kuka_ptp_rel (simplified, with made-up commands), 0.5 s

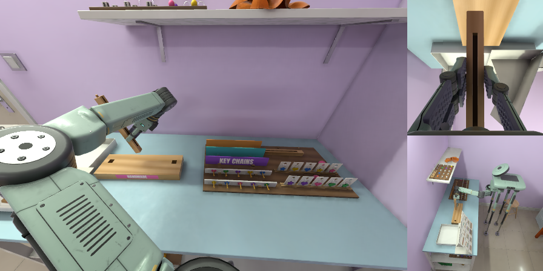R joints -68 118 96 93 105 103 -112, 717 352 197, -3 73 -69, -100 -3 1, 24. Torso joints 609. Base. Head 3 36. Camera 244 5 555, 81 4 -59, 5 -100 0

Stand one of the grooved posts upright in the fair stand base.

PTP_REL {A1 -4.11, A2 -4.31, A3 7.19, A4 -3.20, A5 17.89, A6 -6.33, A7 3.47}
GRIP(12.3)
